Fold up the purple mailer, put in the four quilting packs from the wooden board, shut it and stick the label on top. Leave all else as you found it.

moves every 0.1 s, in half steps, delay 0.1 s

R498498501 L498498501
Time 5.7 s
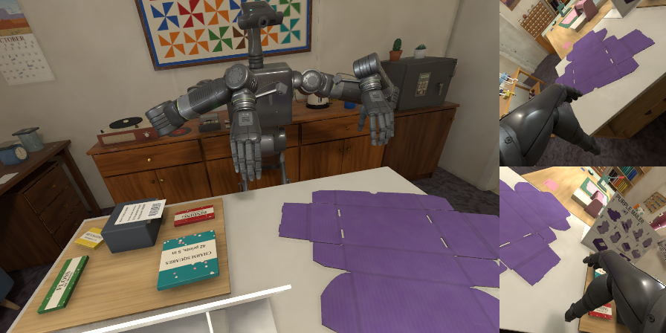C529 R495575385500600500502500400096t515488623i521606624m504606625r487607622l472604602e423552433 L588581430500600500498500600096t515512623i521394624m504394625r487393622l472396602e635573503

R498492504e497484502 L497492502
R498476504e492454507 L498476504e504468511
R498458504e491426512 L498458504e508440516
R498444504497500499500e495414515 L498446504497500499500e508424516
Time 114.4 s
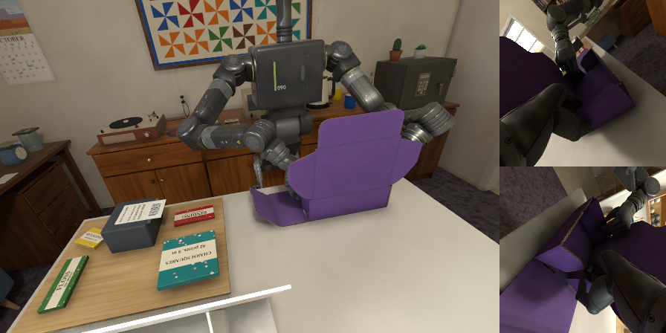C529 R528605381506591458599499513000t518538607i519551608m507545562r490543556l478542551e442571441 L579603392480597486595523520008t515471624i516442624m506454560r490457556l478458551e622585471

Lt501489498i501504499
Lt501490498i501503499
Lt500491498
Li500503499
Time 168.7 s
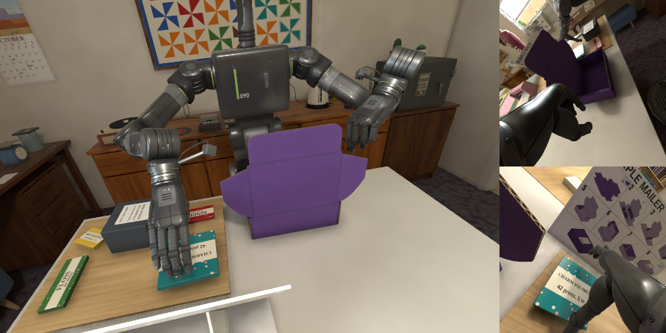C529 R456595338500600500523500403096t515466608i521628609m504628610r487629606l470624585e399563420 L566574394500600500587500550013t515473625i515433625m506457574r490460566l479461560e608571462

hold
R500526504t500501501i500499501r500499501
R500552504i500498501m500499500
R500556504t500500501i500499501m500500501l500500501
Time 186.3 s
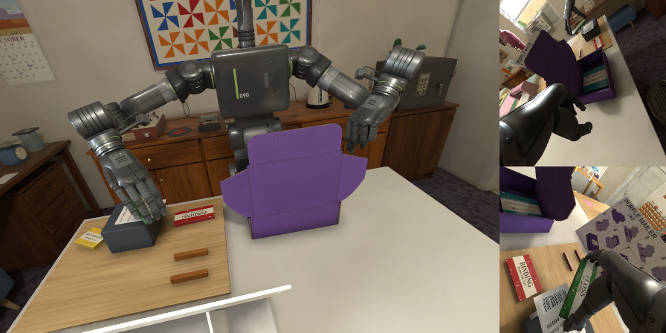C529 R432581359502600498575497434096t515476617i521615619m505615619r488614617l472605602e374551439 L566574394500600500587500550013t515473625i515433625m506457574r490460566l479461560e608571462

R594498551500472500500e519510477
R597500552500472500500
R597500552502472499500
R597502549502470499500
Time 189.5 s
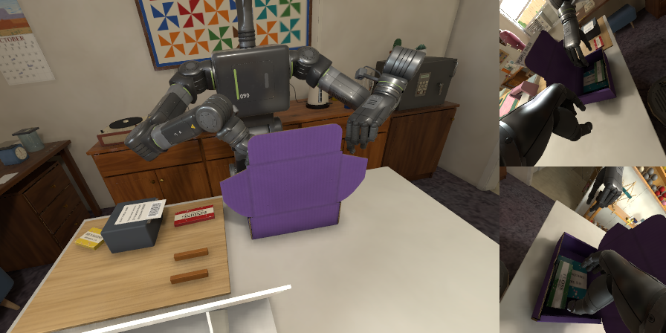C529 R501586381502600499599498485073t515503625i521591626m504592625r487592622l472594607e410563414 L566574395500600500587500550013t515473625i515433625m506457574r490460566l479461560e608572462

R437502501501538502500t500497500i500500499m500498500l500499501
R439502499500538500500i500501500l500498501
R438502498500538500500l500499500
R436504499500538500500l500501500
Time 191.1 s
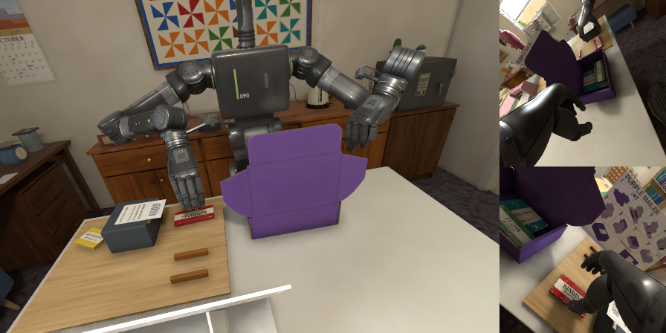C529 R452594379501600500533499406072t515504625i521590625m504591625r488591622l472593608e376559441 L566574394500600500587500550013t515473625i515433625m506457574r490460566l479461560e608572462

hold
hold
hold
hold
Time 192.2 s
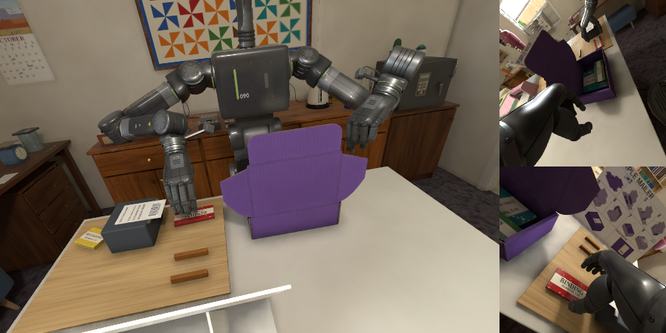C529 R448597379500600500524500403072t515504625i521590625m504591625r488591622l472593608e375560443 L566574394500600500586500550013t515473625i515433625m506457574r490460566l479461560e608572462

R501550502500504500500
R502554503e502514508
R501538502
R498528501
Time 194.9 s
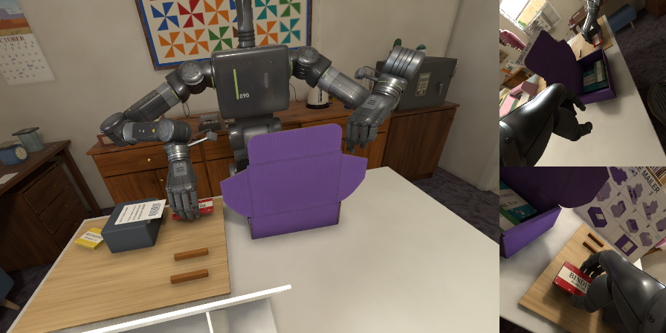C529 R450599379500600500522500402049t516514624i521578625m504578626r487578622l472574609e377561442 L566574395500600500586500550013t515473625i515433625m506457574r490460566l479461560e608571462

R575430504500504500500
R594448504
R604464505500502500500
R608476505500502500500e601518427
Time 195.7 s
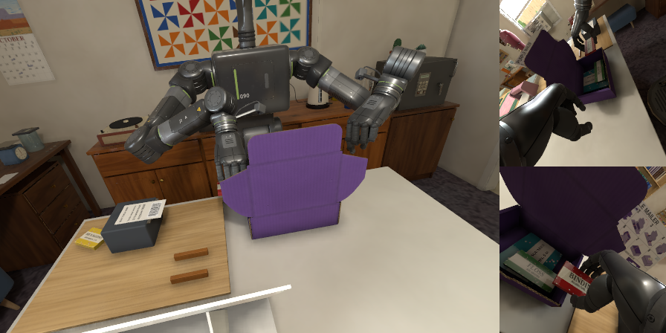C529 R490586380500600500518500402049t515513624i521578625m504578625r487578622l472574609e414569416 L566574394500600500587500550013t515473625i515433625m506457574r490460566l479461560e608571462

R602506506500502500500
R592506505
R578506505499502498500
R553504503499502498500
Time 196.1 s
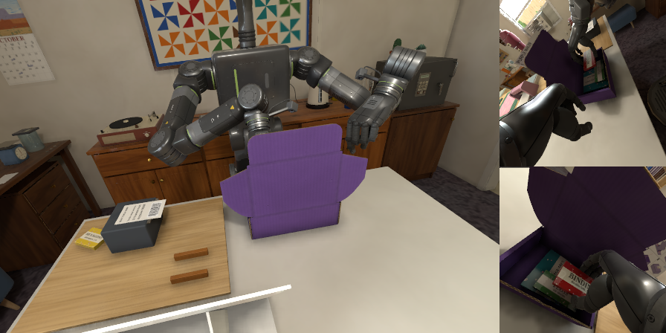C529 R509588381500600500516500401049t515513624i521578625m504578625r487578622l472574609e432569411 L566574394500600500587500550013t515473625i515433625m506457574r490460566l479461560e608572462

R524502502
R504500502
hold
hold
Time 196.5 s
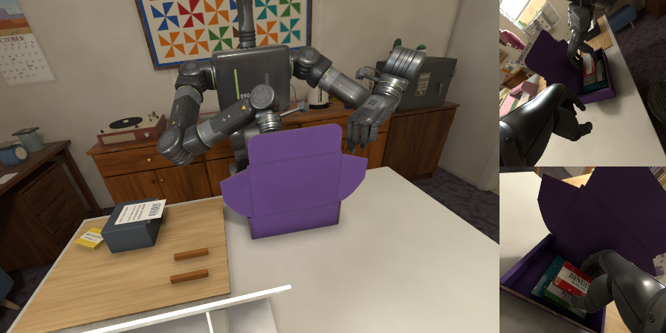C529 R513588381500600500516500401049t515513624i521578625m504578625r487578622l472574609e435570411 L566574395500600500586500550013t515473625i515433625m506457574r490460566l479461560e608572462

hold
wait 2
R496498500
hold
hold
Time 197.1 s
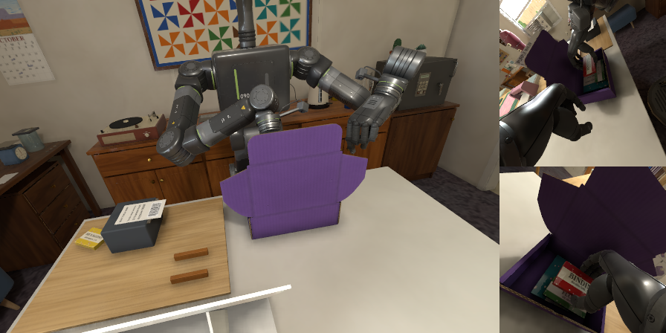C529 R512588381500600500516500401049t515513624i521578625m504578625r487578622l472574609e435570411 L566574394500600500586500550013t515473625i515433625m506457574r490460566l479461560e608572462

hold
R499514503
R499532503
R497546502
R496548500
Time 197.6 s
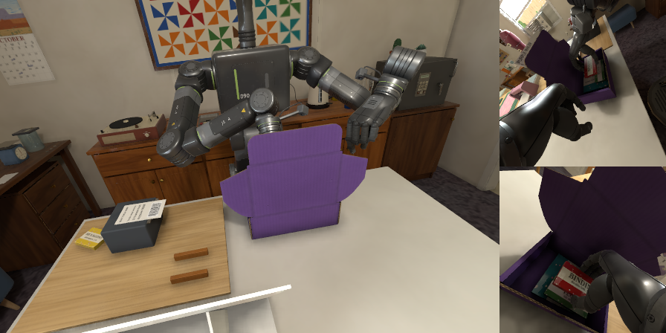C529 R513592381500600500516500401049t515513624i521578625m504578625r487578622l472574609e435571412 L566574395500600500586500550013t515473625i515433625m506457574r490460566l479461560e608572462

R497548502
R498540501e492512510
R498528501t501518497m499495499r501497499
R498520501t501514498i500492499m500496499r501498499
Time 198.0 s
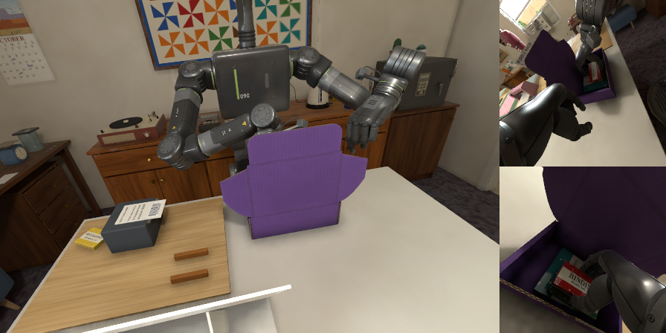C529 R513602381500600500516500401049t515513624i521578625m504578625r487578622l472574609e432575415 L566574395500600500587500550013t515473625i515433625m506457574r490460566l479461560e608571462

R497512502t500505500i500497500m500499500r500499500
R497504502t499500500i500501500m501501500r499501500l500501500
Rt500499500i500501500m500501500r499502500l500502500
Rt500499500i500502500m500502500r500502500l500503500
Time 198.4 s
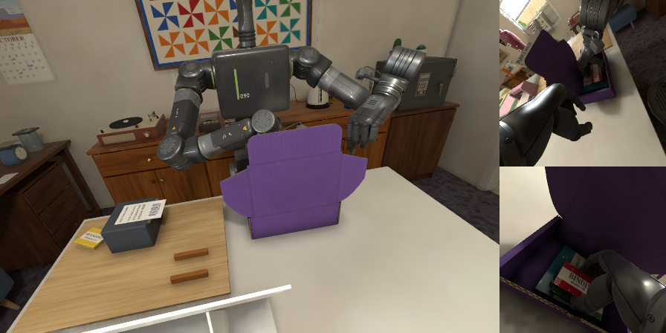C529 R512604381500600500516500401053t515511624i521579626m504579625r487579622l472574609e432576416 L566574394500600500586500550013t515473625i515433625m506457574r490460566l479461560e608572462

Rt500498500i500502500m500502500r500503500l500503500
Rt500495500i500506500m500505500r500506500l500507500
Rt500497500m500505500r500506500l501509500
hold
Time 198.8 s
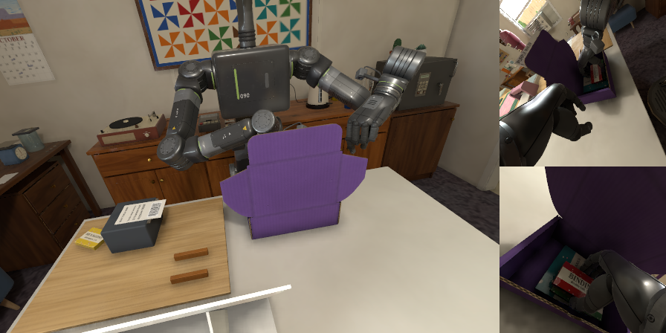C529 R512604381500600500516500401060t515508624i521584626m504583625r487584622l472581610e432576416 L566574395500600500586500550013t515473625i515433625m506457574r490460566l479461560e608572462

hold
Rl500503500
Rt500501500
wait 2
R498464501
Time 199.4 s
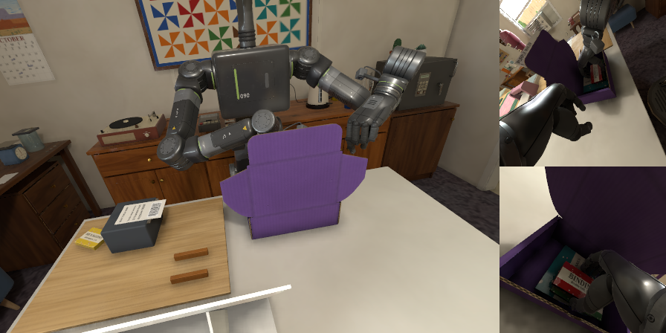C529 R512604381500600500516500401062t515508624i521585626m504585625r487586622l472588609e432576416 L566574394500600500586500550013t515473625i515433625m506457574r490460566l479461560e608572462

R494428501t500497500i500503500m500503500r500502500l500503499
R473412498500504500500t500492500i500508500m500508500r500508500l500507498
R445420494500508500500
R416440488500510500500e442472493
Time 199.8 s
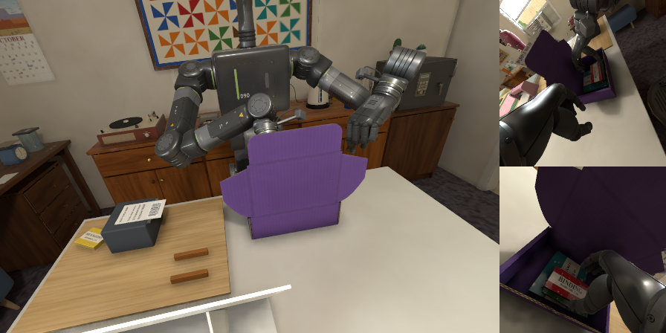C529 R508590380500600500513500401075t515502624i521592626m504592625r487593622l472594607e431571413 L566574395500600500586500550013t515473625i515433625m506457574r490460566l479461560e608572462

R397458485500510500500e422478503
R388472486500512500500e412484513
R388478486500512500500
R390482485500512500500
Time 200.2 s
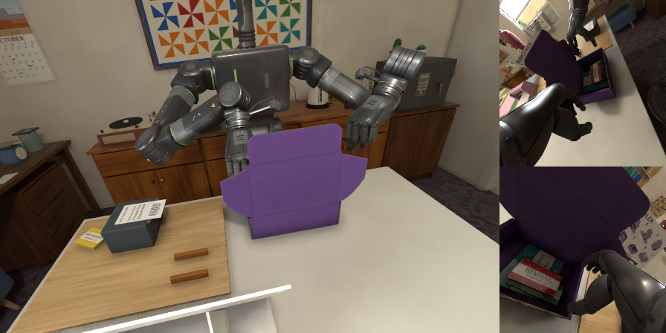C529 R486583377501600499505499400078t515500624i521593626m504593625r487594622l472595607e414567415 L566574394500600500587500550013t515473625i515433625m506457574r490460566l479461560e608572462

R387486484501512502500
R387488484501512502500
R386490485500512500500
R388492486500512500500e413474550
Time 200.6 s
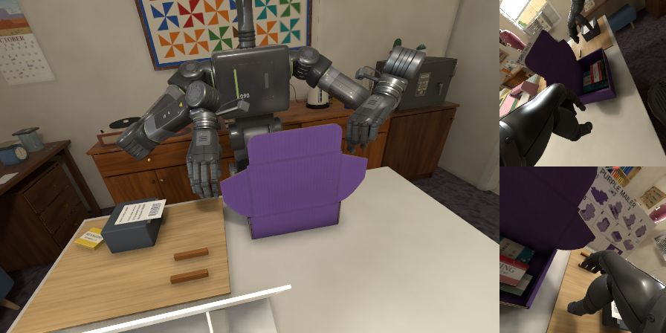C529 R464581374500600500497500400078t515500624i521593626m504593625r487594622l472595607e396565423 L566574394500600500586500550013t515473625i515433625m506457574r490460566l479461560e608572462

R387494484500512500500
R387494484500512500500
R387498484500512500500
R388500486500512500500
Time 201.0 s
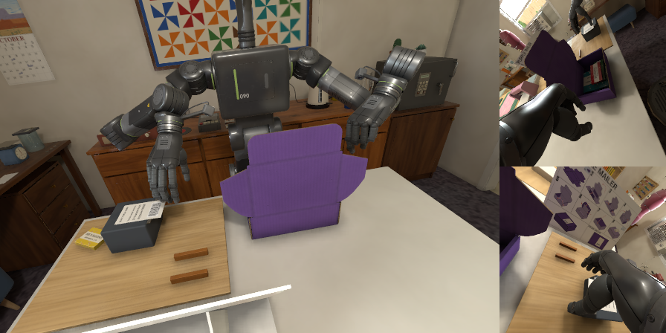C529 R444580371500600500490500401078t515500624i521593626m504593625r487594622l472595607e384560432 L566574394500600500586500550013t515473625i515433625m506457574r490460566l479461560e608572462

R387502484500512500500
R390504485500512500500
R390506485498512501500
R390510485498512501500
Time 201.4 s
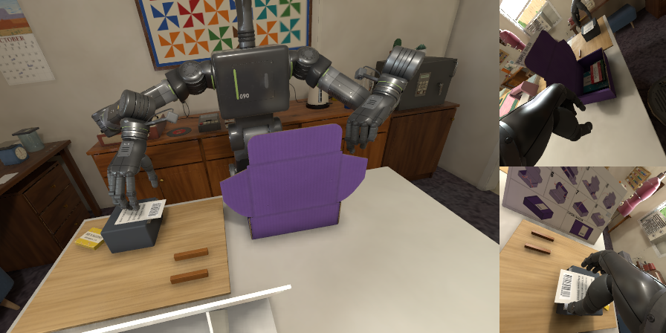C529 R418582367501600500481500402078t515500624i521593626m504593625r487594622l472595607e369551447 L566574394500600500586500550013t515473625i515433625m506457574r490460566l479461560e608572462

R390512485500512500500
R391518486500512500500
R394524487498512501500
R401534487499512503500
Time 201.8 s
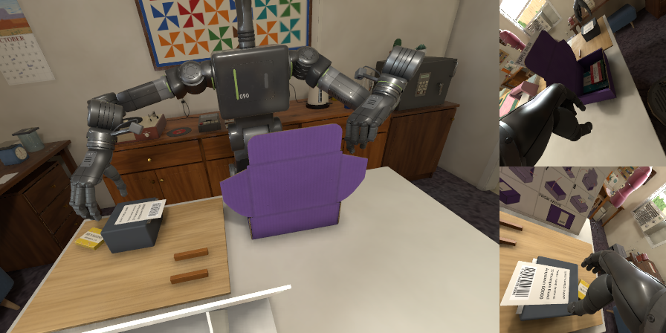C529 R396586363500600500473500404078t515500624i521593626m504593625r487594622l472595607e364542456 L566574395500600500586500550013t515473625i515433625m506457574r490460566l479461560e608572462

R413542487500512500500
R437550492500510500500
R460550496
R483532499499504503500
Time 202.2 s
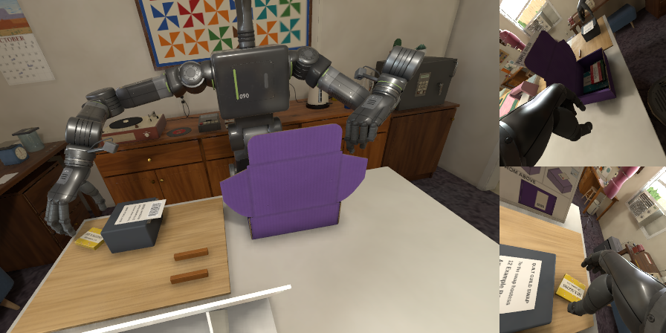C529 R382594362501600500467501406078t515500624i521593626m504593625r487594622l472595607e362540459 L566574395500600500586500550013t515473625i515433625m506457574r490460566l479461560e608572462

hold
hold
R504498502500500500500
hold
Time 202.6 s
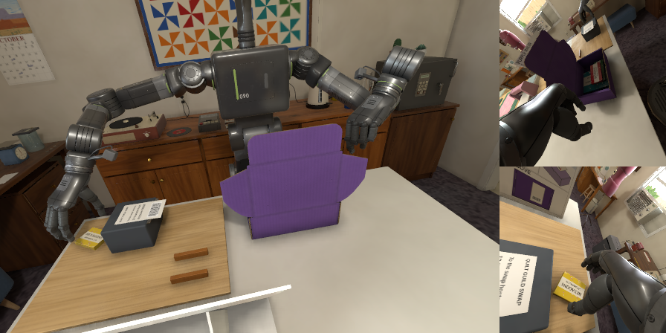C529 R381597361500600500466500406078t515500624i521593626m504593625r487594622l472595607e363541459 L566574395500600500586500550013t515473625i515433625m506457574r490460566l479461560e608572462

R501512502
R502538503
R502552503
R502544503e502508496
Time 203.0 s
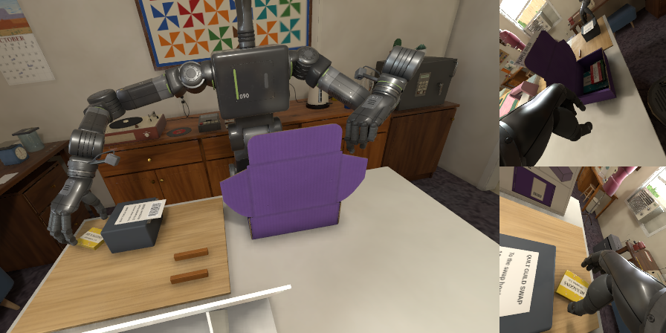C529 R381604362500600500466500406078t515500624i521593626m504593625r487594622l472595607e363544459 L566574395500600500586500550013t515473625i515433625m506457574r490460566l479461560e608572462

R501530502
R501522502
R503516501
hold
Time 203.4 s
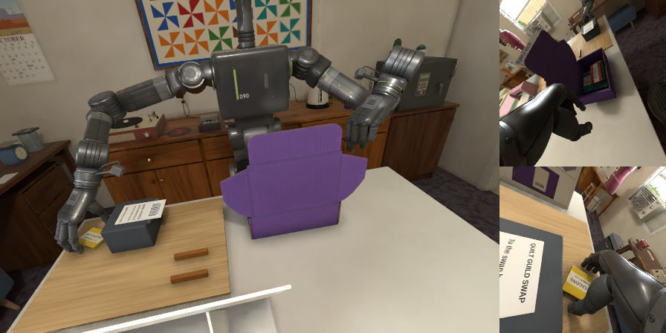C529 R381609362500600500466500406078t515500624i521593626m504593625r487594622l472595607e363544458 L566574395500600500586500550013t515473625i515433625m506457574r490460566l479461560e608572462

hold
Rm500501500
Rt500506500i500496500m500494500r500494500l500497501
Rt500511500i500490500m500489500r500489500l500492502
Rt500512500i500489500m500488500r500488500l500489502
Rt500511500i500489500m500488500r500488500l500487501
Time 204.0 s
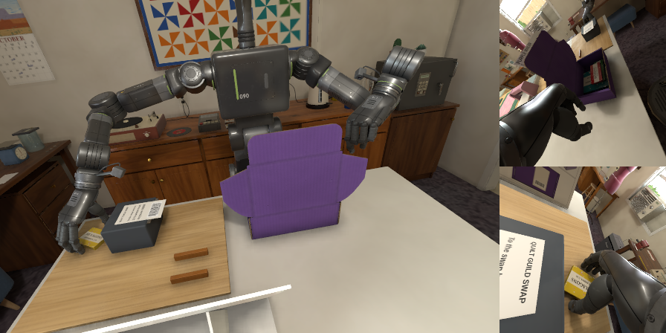C529 R381609361500600500466500406063t515508624i521586626m504585625r487586622l472588609e363545458 L566574395500600500586500550013t515473625i515433625m506457574r490460566l479461560e608572462

Rt500510500i500489500m500488500r500488500l500488500
Rt500500499i500500499m500501500r501500500l500497500
Rt500508499i500499499m500501499r501499500
Rt500517498i500497499m500501499
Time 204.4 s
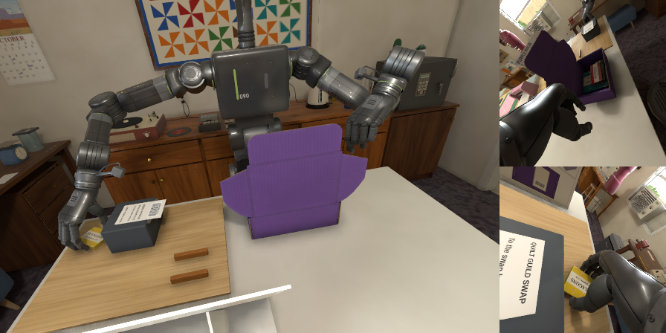C529 R381609361500600500466500406055t516509624i521580625m504580625r488579622l472577609e363545458 L566574395500600500586500550013t515473625i515433625m506457574r490460566l479461560e608572462

Rt500519498i500493500m500497500
R501498502m500496500
Rt499518498i499489499m500493499l500498500
Rr500497499
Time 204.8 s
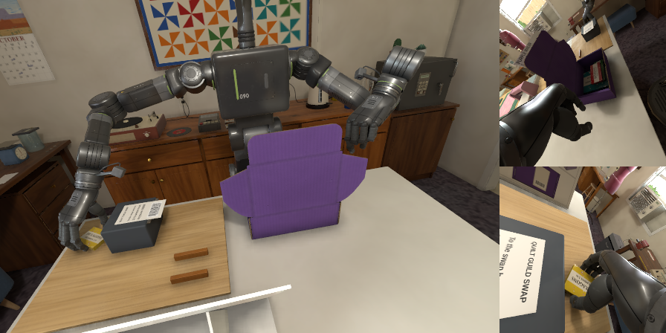C529 R381609362500600500466500406053t516513624i521581625m504581625r488580622l472578609e363545458 L566574395500600500586500550013t515473625i515433625m506457574r490460566l479461560e608572462

hold
hold
R498474501
R493446500500498500500
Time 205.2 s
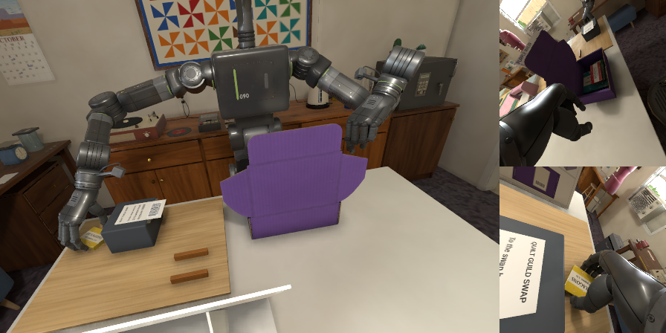C529 R381609362500600500466500406053t515512624i521580625m504580625r488580622l472577610e363545458 L566574395500600500586500550013t515473625i515433625m506457574r490460566l479461560e608572462

R486416497500494500500
R489406497500492500500
R518408503500490500500
R556418508500490500500
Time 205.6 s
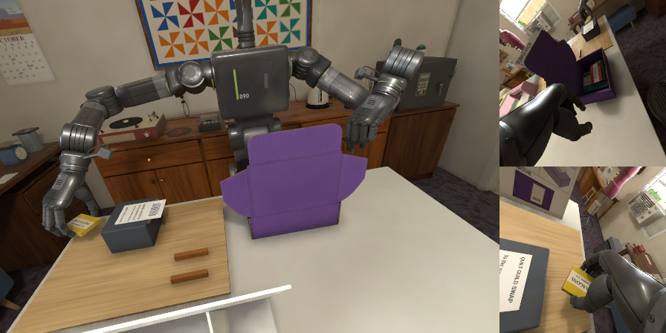C529 R379594361500600500469500405053t515512624i521580625m504580625r488580622l472577610e362539459 L566574395500600500587500550013t515473625i515433625m506457574r490460566l479461560e608572462

R588438515500488500500
R601456516500488500500
R608472517500490500500
R610480515500490500500
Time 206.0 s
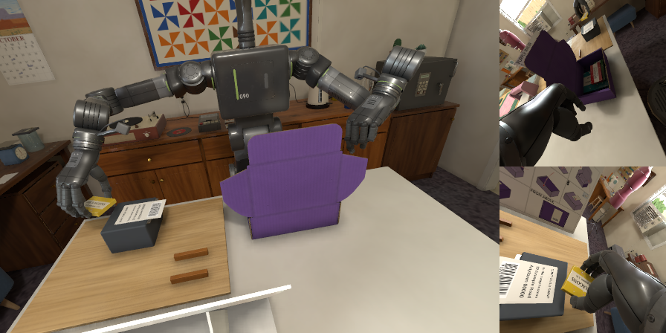C529 R399582364500600500478500403053t515512624i521580625m504580625r488580622l472577610e364542456 L566574395500600500586500550013t515473625i515433625m506457574r490460566l479461560e608572462

R611488517500490500500
R611490517500488500500
R612494519502488499500
R609496518502490499500t499519497i501491499r500498500
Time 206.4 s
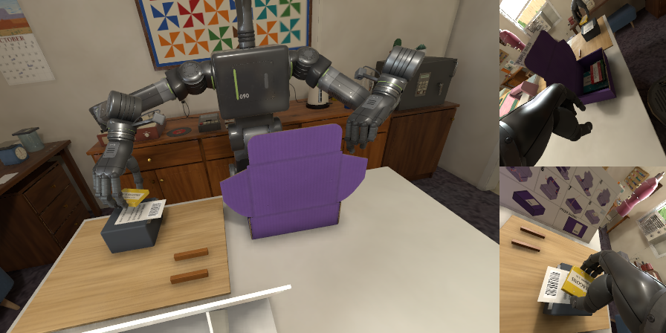C529 R421580367500600500485500401053t515512624i521580625m504580625r488580622l472577610e370551446 L566574394500600500587500550013t515473625i515433625m506457574r490460566l479461560e608572462

R612500519500490500500e549538442
R612500519500490500500
R610502520500488500500
R610504520500488500500
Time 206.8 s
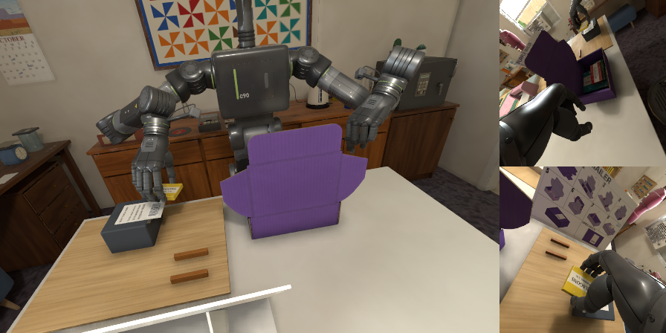C529 R444581371500600500492500400053t515512624i522580625m504580625r487580622l472577610e381559434 L566574394500600500587500550013t515473625i515433625m506457574r490460566l479461560e608571462

R609504518500488500500
R611506517500490500500
R609508518500490500500
R610508520499490498500
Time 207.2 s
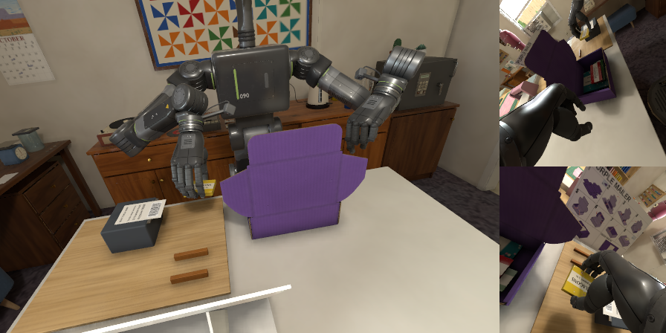C529 R466582374500600500500500400053t515512624i522580625m504580625r487580622l472577610e397566423 L566574394500600500586500550013t515473625i515433625m506457574r490460566l479461560e608571462

R608508521499490498500e585516458
R607508519500488500500e585510463
R607510519500488500500e588510468
R607510519500490500500e589510474
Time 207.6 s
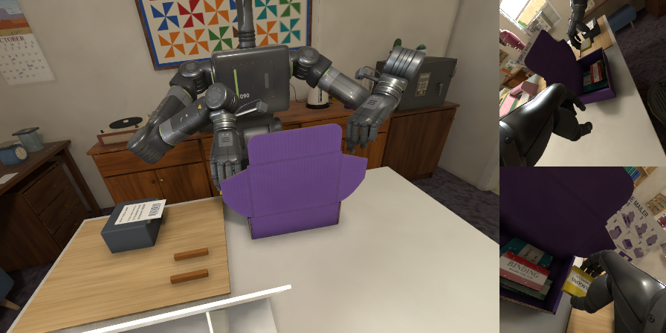C529 R485584377500600500507500400053t515512624i522580625m504580625r487580622l472577610e410568417 L566574394500600500587500550013t515473625i515433625m506457574r490460566l479461560e608572462

R602512518499490498500e586508481
R596510517499490498500e581504486
R584510515499492498500e571504490
R566506512500494500500
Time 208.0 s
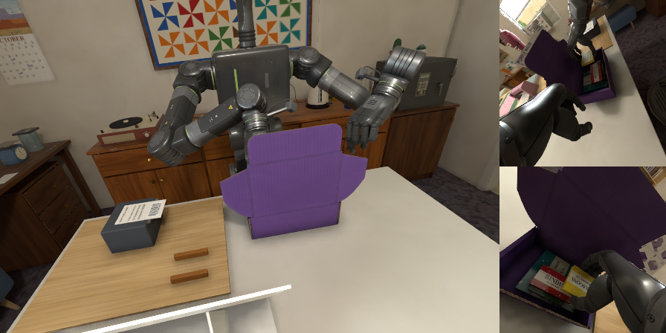C529 R508587380500600500514500401053t515512624i522580625m504580625r487580622l472577610e431569412 L566574394500600500587500550013t515473625i515433625m506457574r490460566l479461560e608571462

R537504508500496500500
hold
Rt501518498i499491499m501494499
hold
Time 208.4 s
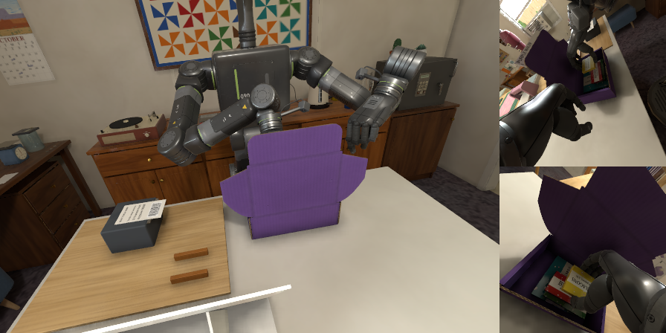C529 R513588381500600500516500401053t515512624i521580625m504580625r487580622l472577610e436570411 L566574394500600500586500550013t515473625i515433625m506457574r490460566l479461560e608572462

hold
R498514501
R498532501
R497542502
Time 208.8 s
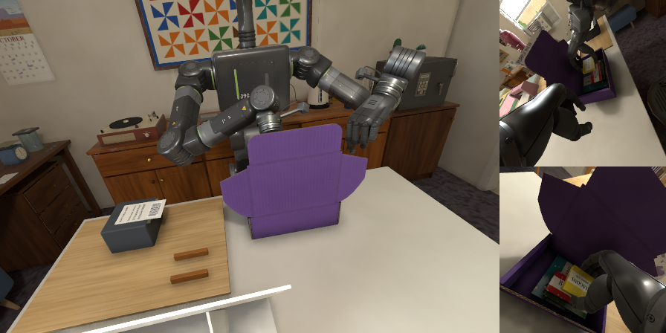C529 R513591381500600500516500401053t515512624i521580625m505580625r487580622l472577610e435571412 L566574395500600500587500550013t515473625i515433625m506457574r490460566l479461560e608572462

R497540502
R497536502
R498528501
R498522501
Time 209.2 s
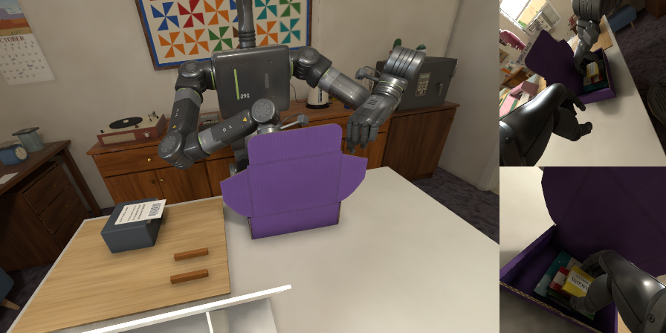C529 R513599381500600500516500401053t515512624i521580625m505580625r487580622l472577610e434575414 L566574395500600500586500550013t515473625i515433625m506457574r490460566l479461560e608572462

R498516501t500514499i500493500m500496500
R498510501t500505500i500498500m500498500r500499500
Rt500499500i500501500m500501500r500501500l500501500
Rt500499500i500501500r500502500l500502500
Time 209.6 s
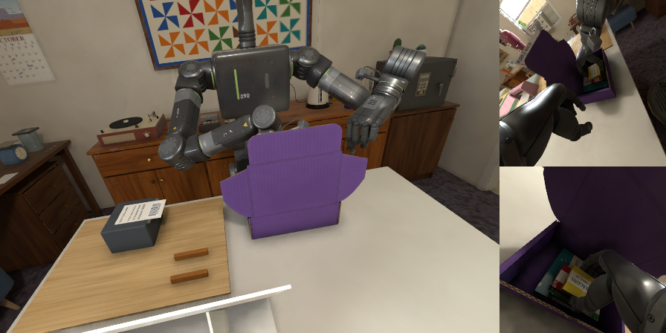C529 R513601381500600500516500401055t515511624i521581625m504581625r487581622l472577610e433576415 L566574394500600500586500550013t515473625i515433625m506457574r490460566l479461560e608572462

Rt500499500i500502500m500502500r500502500l500503500
Rt500498500i500502500m500502500r500503500l500503500
Rt500495500i500505500m500505500r500506500l500507500
Rt500495500i500505500m500505500r500506500l501508500
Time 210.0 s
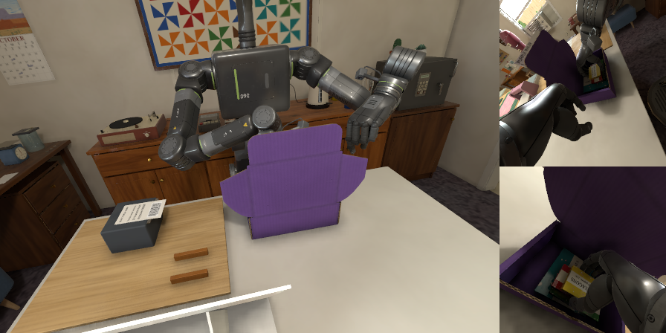C529 R513601381500600500516500401061t515508624i521584626m504584625r487585622l472582610e433576415 L566574395500600500586500550013t515473625i515433625m506457574r490460566l479461560e608572462

Rt500497500i500504500m500504500
hold
Rl500503499
hold
hold
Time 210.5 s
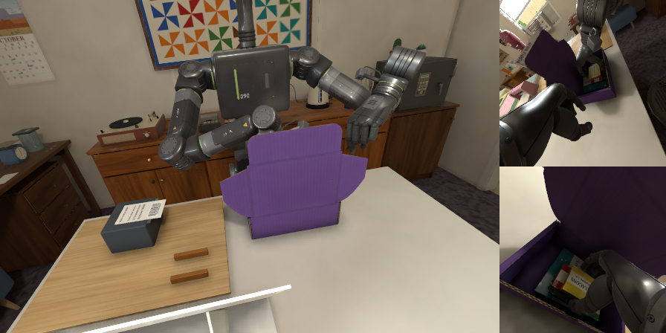C529 R513601381500600500516500401068t515505624i521588626m504588625r487589622l473589609e433576415 L566574394500600500586500550013t515473625i515433625m506457574r490460566l479461560e608572462

R497466502
R498434504t500503500i500498500m500497500r500498500l500496501e509470480
R498406508493500497500t500508500i500492500m500492500r500492500l500490501e513460476
R498400515487500498500t500512500i500489500m500488500r500488500l500487500e513458476
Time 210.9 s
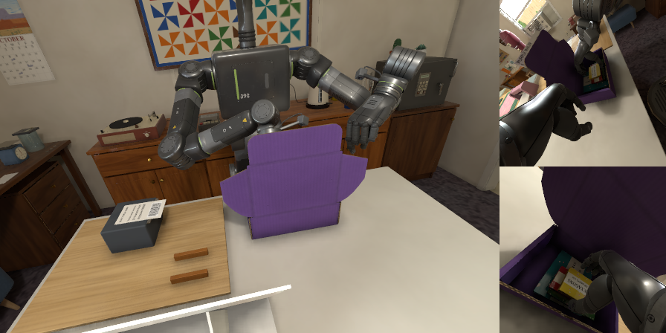C529 R513593381500600499516499401065t515507624i521587626m504586625r487587622l473588609e435571412 L566574394500600500587500550013t515473625i515433625m506457574r490460566l479461560e608572462

R497394518485500498500t500511500i500488500m500488500r500488500l500490499
R498396515485500498500t500510500i500490500m500493500r500493500l500497500
R499394510485500498500t500503500i500495500m500495500r500494500l500496500e516438472
R501394506482500497500t500503500i500497500m500497500e504406465
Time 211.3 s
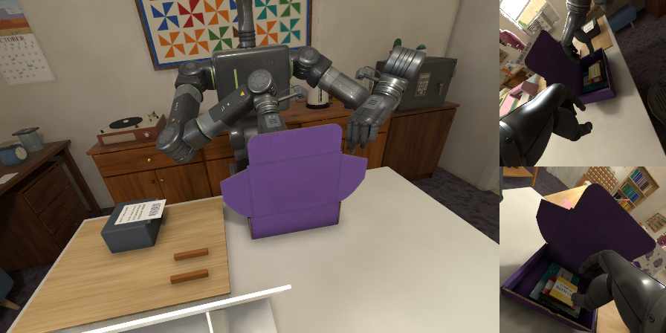C529 R513573384502599489516489402038t515520625i521572626m504573625r487574622l473576609e438562407 L566574395500600500587500550013t515473625i515433625m506457574r490460566l479461560e608572462

R501394497482500497500t500500499m500499500e492382463
R500398488483500499500t500507499i500495499m500498499e487374471
R504402472485500498500t500501500i500499500m500499500e484374482
R507410458484500496500t500506499i500497499m500498499e481380493
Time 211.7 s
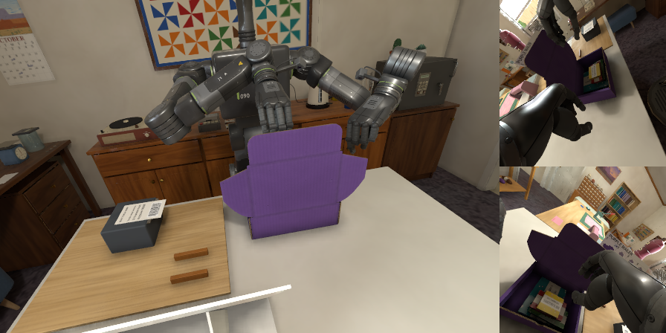C529 R514554382503597478515478404033t515522624i521570625m504571625r487571622l473573609e437544402 L566574394500600500586500550013t515473625i515433625m506457574r490460566l479461560e608572462

R510428443485500495500t500499500i500502500m499500500e481408500
R511446433486500497500e494448501
R509468434487500498500t500498501m500501501e498478501
R508484444489500497500
